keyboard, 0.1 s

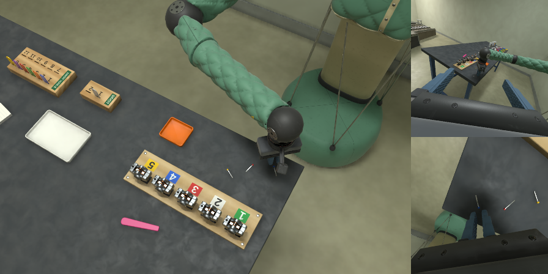R 161 1026 464, 0 100 1, -98 0 -19, 13. L 557 739 389, -98 20 8, 7 -5 100, 110. Camera 1056, -3 88 47, 100 4 0

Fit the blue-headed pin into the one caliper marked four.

R> f5 l1
